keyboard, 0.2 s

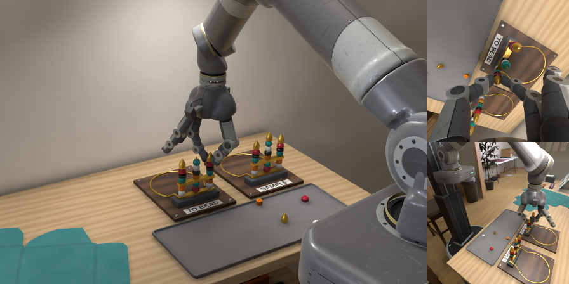R 12 659 1349, 0 100 0, -83 0 56, 10, tips 0 -18 175, 30 105 172, 0 15 178, -30 111 168. Camera 782, 1 42 91, 100 -3 0

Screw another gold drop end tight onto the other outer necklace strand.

> w1 e18 x10 index 0 0 1 ring 0 -1 1
